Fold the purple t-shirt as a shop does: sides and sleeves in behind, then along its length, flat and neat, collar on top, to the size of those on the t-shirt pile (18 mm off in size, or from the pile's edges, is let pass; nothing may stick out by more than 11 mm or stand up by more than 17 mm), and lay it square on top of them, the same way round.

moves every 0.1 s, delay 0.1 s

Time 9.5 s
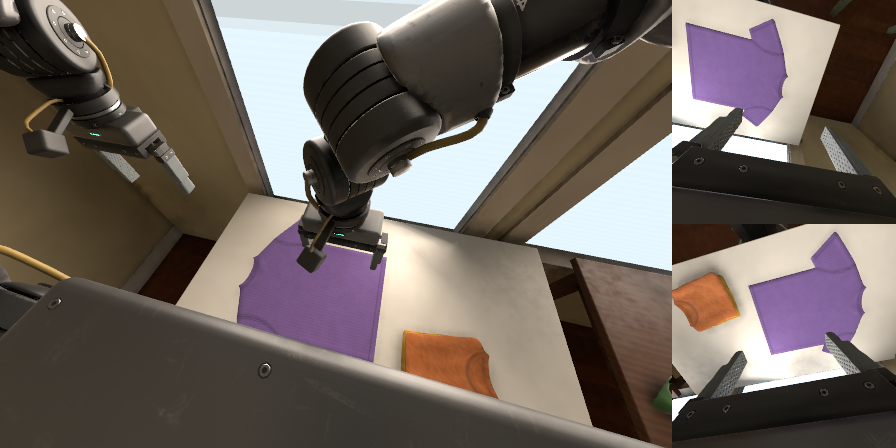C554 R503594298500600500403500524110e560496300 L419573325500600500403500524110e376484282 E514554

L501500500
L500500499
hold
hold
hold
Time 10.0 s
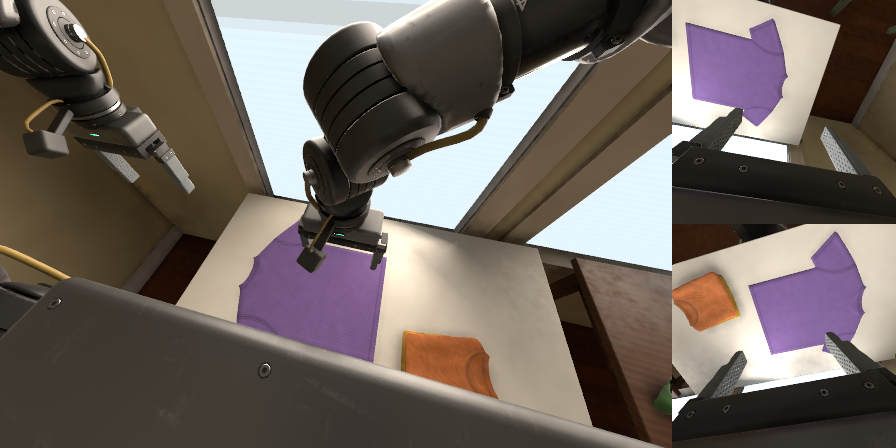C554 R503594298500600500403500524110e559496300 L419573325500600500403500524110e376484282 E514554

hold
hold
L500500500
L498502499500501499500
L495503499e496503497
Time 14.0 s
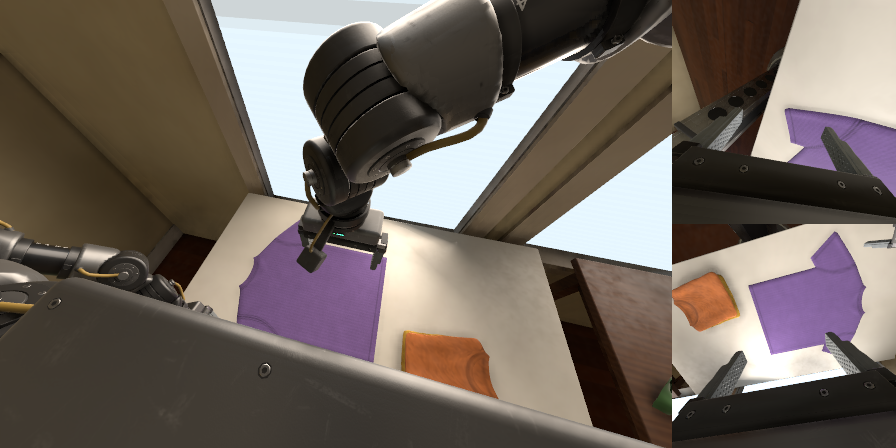C554 R503594298500600500403500524110e559496299 L417674268527588461505539592110e357569295 E514554

L510514506506494521500
L511511509509494517500
L514509512511494513500
L516507513511494510500
L518505514512494508500e525524518
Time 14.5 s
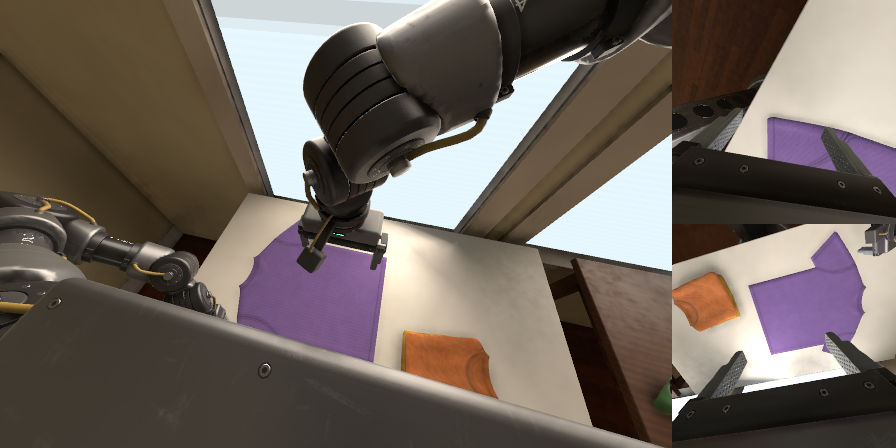C554 R503594298500600500403500524110e559496300 L422680272503596473485527595110e370582308 E514554

L519504514512494505500e525522515
L519503513511494503500e523519513
L518501512510495501500e521514512
L517500511509495500500e519513509
L515499510509496500500e516512508
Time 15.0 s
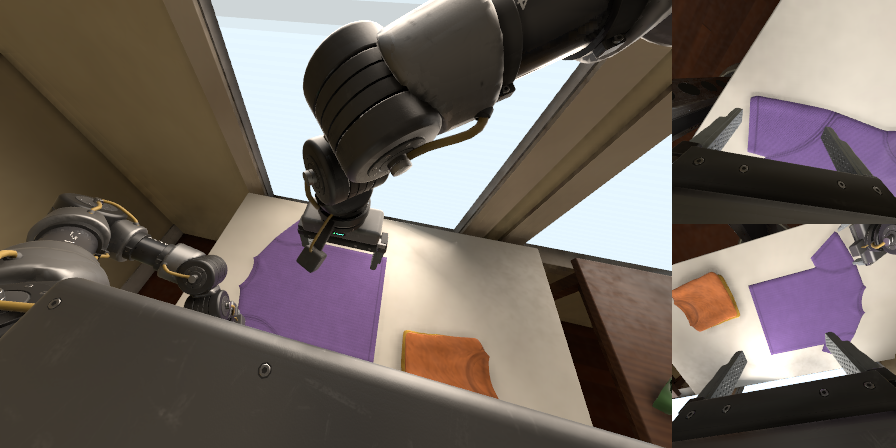C554 R503593298500600500403500524110e559496300 L431681278498600490475509596110e380590314 E514554

L513499508507497499500
L511499505505498499500
L508500503503498499500
L505500502
hold
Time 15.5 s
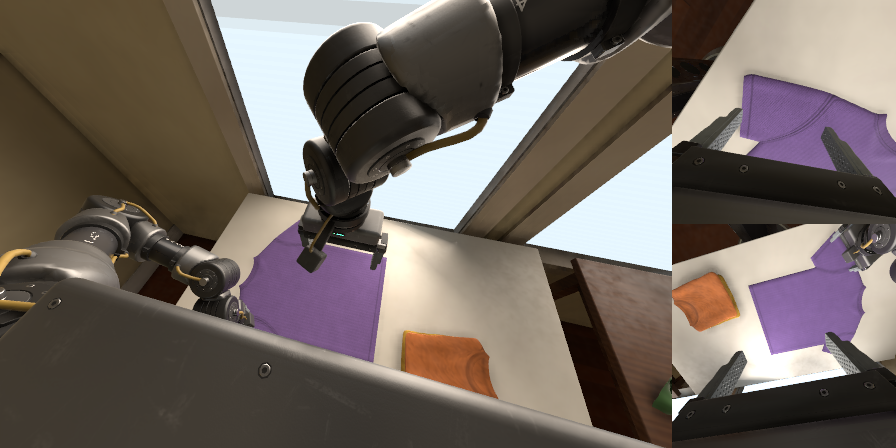C554 R503594298500600500403500524110e559496300 L436681281500600499470501595110e385593316 E514554

hold
hold
R502504498500503500460 L500500499501500500460
R503509496500506500460 L500501498501500500460
R505514495500509500460 L500502497500500500460
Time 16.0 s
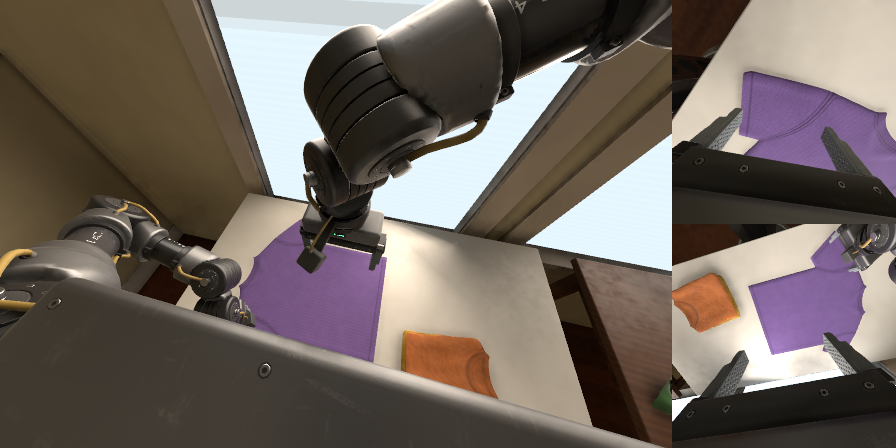C554 R503595298500600500404500527090e559497300 L436681281500600500470500595100e385594316 E514554

R505516495500511500460 L500502497500500500460
R506518494500512500464 L500502497500500500460
R506520493500513500500 L500502497500500500469
R506522492500514500500 L500503497
R507523491500514500500 L500503496
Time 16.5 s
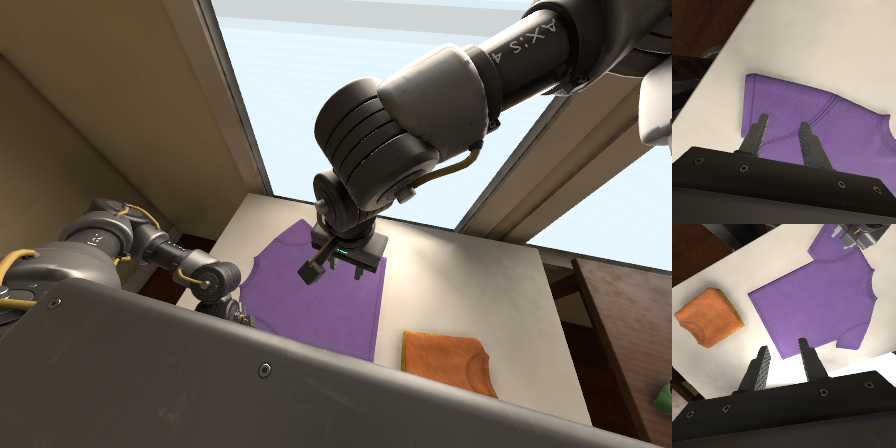C554 R506604295500600500411500546040e559504304 L436682280500600500470500595040e385595315 E514554

R507525491500515500500 L501503496
R508527491500516500500 L501503496
R507529491500517500500 L501503496
R508530490500517500500 L500503496
R507532490500517500500 L500503495
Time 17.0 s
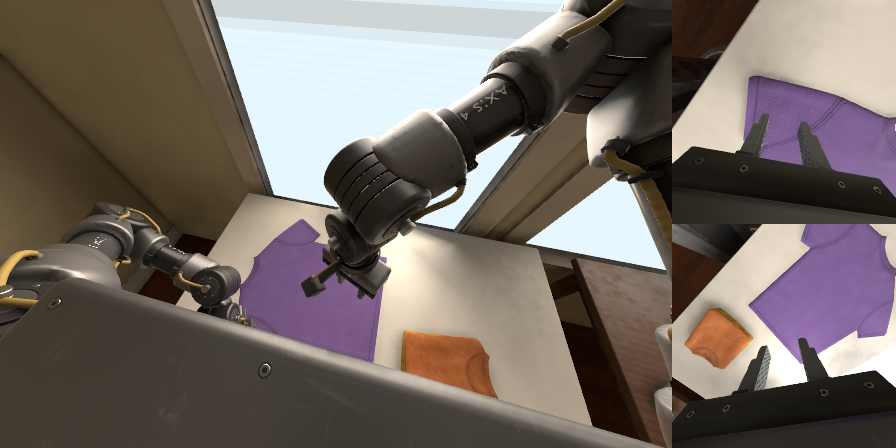C554 R509617291500600500426500567040e557514309 L436684278500600500470500595040e385596313 E514554

R507533489500517500500 L500503495
R508535489500518500500e493528508 L500503495
R508535489500518500500 L501504496
R508537489500519500500 L500504495
R508537489501519500500e498542509 L500504495
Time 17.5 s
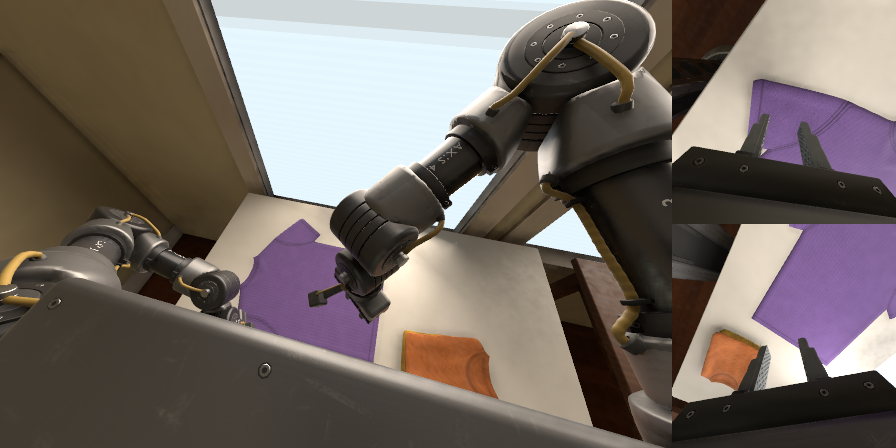C554 R513633286500600500448500586040e555528313 L436685276500600500470500595040e384598312 E514554

R508538489501519500500e505555509 L500503495
R507538489500518500500e510563508 L501503495
R507539489500518500500e508558503 L501503495
R508538489500518500500 L501503495
R508538488501518500500 L500504496
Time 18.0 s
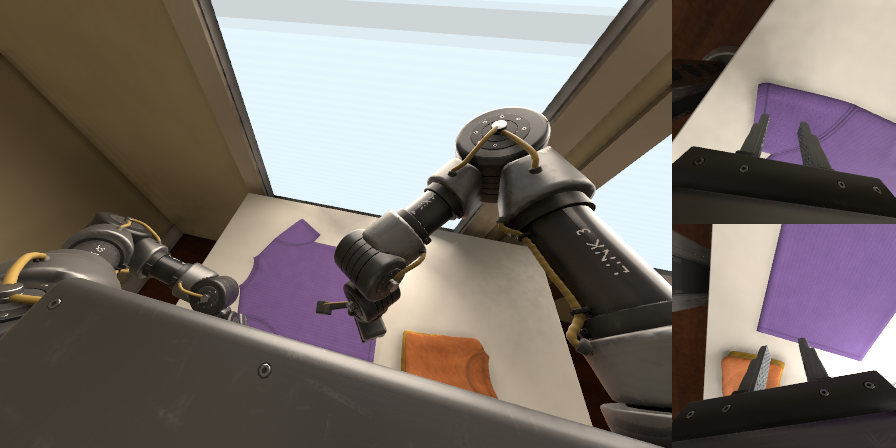C554 R516651280500600500476500597040e557554315 L436687273500600500470500595040e383600309 E514554

R506538489501517500500e505546495 L500504495
R506537489500516500500e511549493 L500504496
R506536490500515500500e512547491 L500503496
R507536490500513500500e510540491 L501502496
R506536490500511500500 L501502496
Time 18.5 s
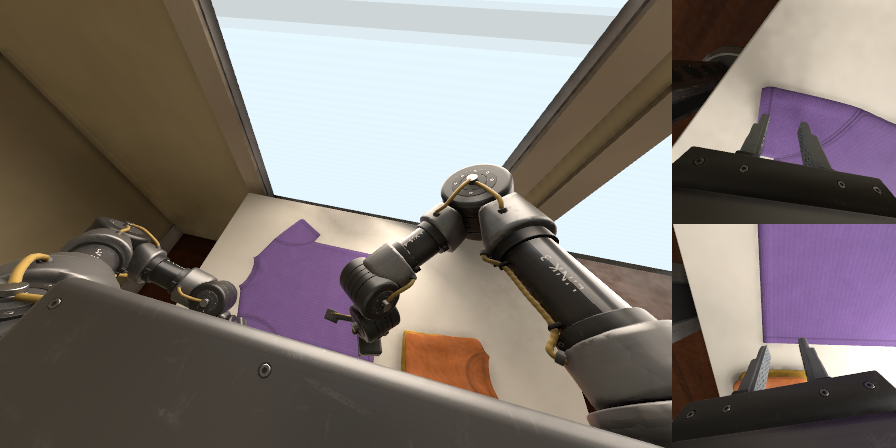C554 R519669276500600500502500600040e561575312 L436689271500600500470500595040e383601307 E514554

R505535490500510500500 L500503496
R504533491500510500500e512536486 L500503496
R504531492501509500500e516540483 L500502497501500500500
R504529492501508500500 L501502497
R504527493500507501500 L501502497
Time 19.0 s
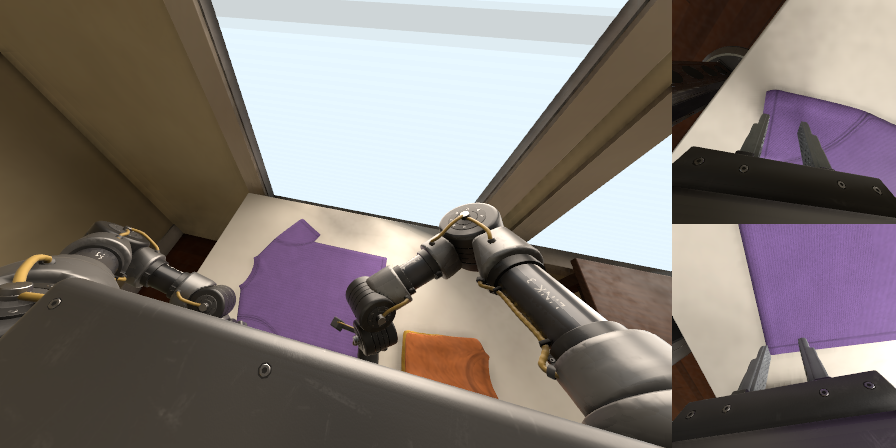C554 R521684271500600500517500598040e567592305 L437690270500600501470499595040e382602306 E514554

R503523494500507501500
R502515496 L500501499
hold
hold
hold
